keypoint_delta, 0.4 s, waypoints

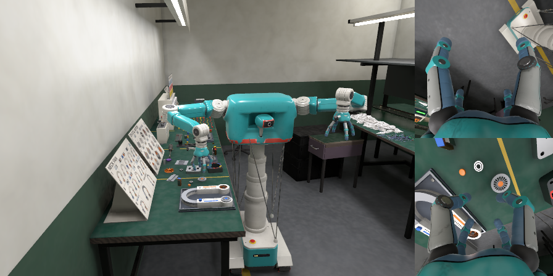R -45 616 1435, -1 100 0, 96 0 28, 62, tips 0 -38 123, 37 0 123, 0 37 123, -37 0 123. L 703 444 1452, 0 100 0, -100 0 -3, 126, tips 0 73 123, 73 0 123, 0 -73 123, -73 0 123. Base. Camera 1516, -1 30 96, 100 2 0

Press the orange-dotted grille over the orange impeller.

R500500499496500500504500502t500500500i500500500m500500501r500500501 L500500499500501501500501501t500500500 B449500500
